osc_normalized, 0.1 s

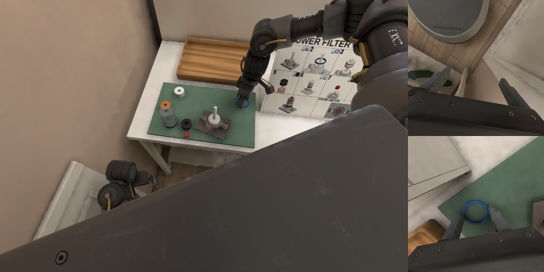R 478 -363 823, 0 0 -100, -63 77 0, 56. L 335 185 665, -4 5 -100, 16 99 4, 110. Camera 107 -23 1439, 40 -16 -90, -38 -93 0

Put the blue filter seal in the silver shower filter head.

[-0.003, 0.008, 0.099, 0.000, 0.000, 0.008, 0.13, 0.000, 0.000, 0.000, 0.000, 0.000, 0.000, -1.00]
